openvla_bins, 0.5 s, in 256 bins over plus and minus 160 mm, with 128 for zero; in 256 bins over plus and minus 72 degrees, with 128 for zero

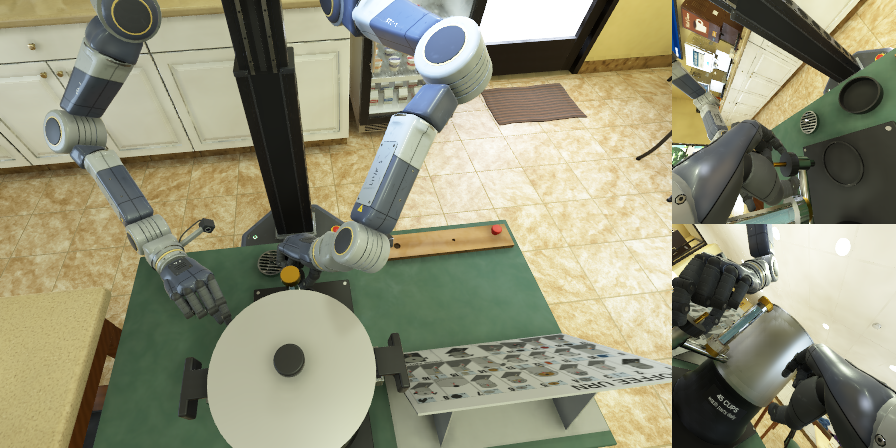R -209 173 647, 48 87 11, 52 -18 -84, 27, tips 15 18 124, 15 76 125, 6 43 74, -10 40 66, -22 39 60. L -81 105 721, -34 72 61, 53 68 -51, 23, tips 16 -20 124, 14 -72 125, 6 -44 64, -10 -41 58, -22 -40 52. Base. Camera 807, -2 -59 -81

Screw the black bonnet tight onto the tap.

128 128 128 128 128 128 70 128 128 128 128 128 128 128 128 128 128 128 128 128 128 128 126 127 128 126 70 49 65 127 129 128 129 127 128 128 129 136 128 129 132 128 129 132 128 128 128
